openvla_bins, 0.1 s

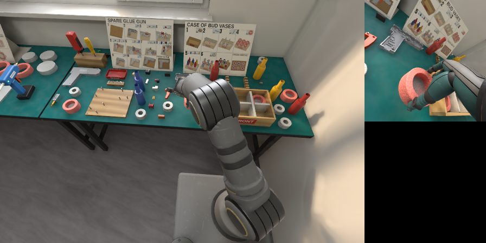R 49 -110 843, 0 54 84, 53 -71 46, 52, tips 12 -3 105, 13 86 105, 5 37 55. Base. Head 4 57. Camera 771, 0 -54 -84

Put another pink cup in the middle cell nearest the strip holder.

145 121 132 129 130 132 118 128 128 128 128 128 128 128 128 128 128 128 128 128 128
